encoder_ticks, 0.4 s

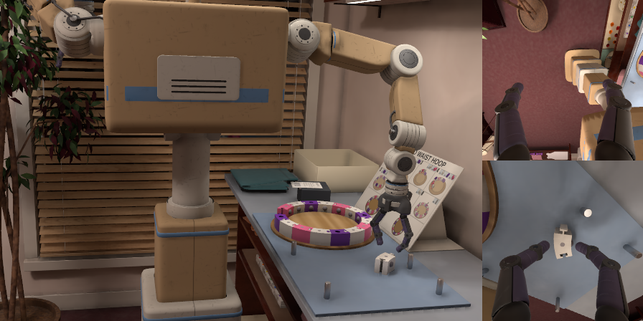R joints -22 84 -96 95 30 -10 -127, -98 -542 843, 0 1 -100, -85 -53 -1, 42, tips 0 -29 145, 0 29 146. L joints 146 40 -112 121 -84 44 -106, 297 279 1288, 0 0 -100, 0 -100 0, 126, tips 0 75 146, 0 -74 147. Torso joints 664. Base. Camera -1326 162 1390, 95 -21 -23, -21 -98 4
1793,3001,953,3134,2384,1932,599,42,0,-29,145,0,29,146,3714,2505,769,3421,1097,2548,847,126,0,75,146,0,-74,147,664,0,0,2048

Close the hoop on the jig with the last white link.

1797,2996,957,3133,2373,1921,599,41,0,-29,145,0,28,147,3714,2504,769,3421,1097,2548,848,126,0,75,146,0,-74,147,664,0,0,2048
